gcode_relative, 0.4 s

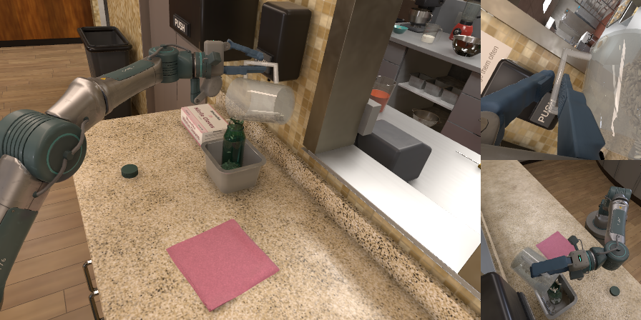R 787 343 376, 94 -33 2, -7 -25 -96, 13. Camera 304 -372 668, 44 69 -57, 87 -48 9

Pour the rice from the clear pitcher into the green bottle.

G91 G1 X-50.8 Y-25.6 Z3.3 A9.3 B-21.4 C5.2 S0.0
